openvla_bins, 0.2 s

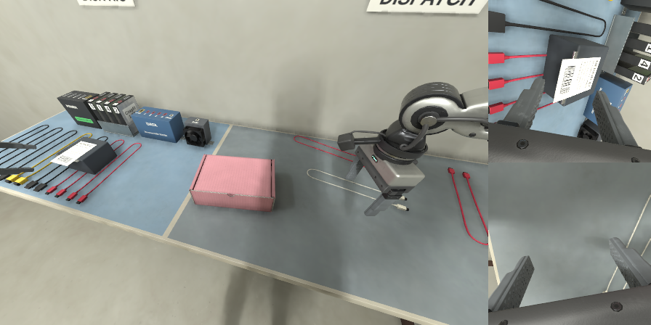R 270 68 403, 0 71 71, 0 -71 71, 90. L -641 -12 514, 21 -3 98, 19 -98 -7, 58. Base. Head 0 45. Camera 483, 0 -71 -71

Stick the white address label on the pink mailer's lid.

128 128 128 128 128 128 208 142 130 150 137 131 127 125 128 128 128 128 128
